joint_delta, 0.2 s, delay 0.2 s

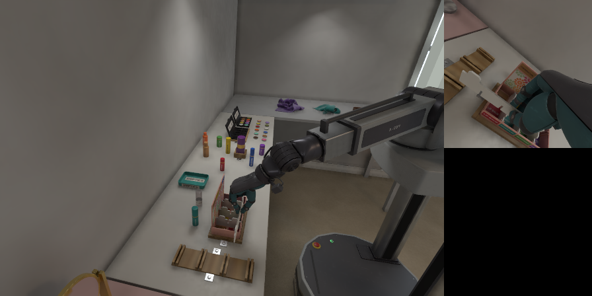R joints -32 80 83 -25 -50 45, 633 311 876, 1 3 -100, 100 -3 1, 0, tips 15 41 122, 23 55 121, 6 55 122, -8 29 65, -17 31 57. Torso joints 670. Base. Camera 602 887 1391, 15 -88 -46, -98 -18 2

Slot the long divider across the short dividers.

R580484499546549418501t501511496i499496499m500495498r500500498l500501500 B500500500
